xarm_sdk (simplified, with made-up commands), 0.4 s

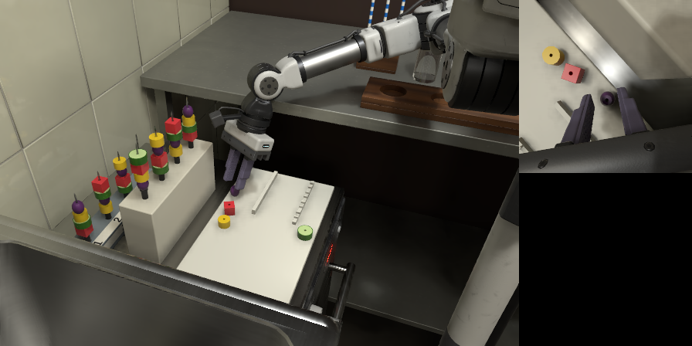R 659 78 55, 3 37 -93, 100 -8 0, 31. Base. Camera 54 607 664, 57 -57 -59, -70 -71 1
arm.set_servo_cartesian([658.8, 78.2, 55.4, -179.7, -21.9, 85.0])
arm.set_gripper_position(238)
base.move(0.0, 0.0, 0.0)

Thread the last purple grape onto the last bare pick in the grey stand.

arm.set_servo_cartesian([659.1, 78.1, 49.7, -179.9, -21.8, 85.0])
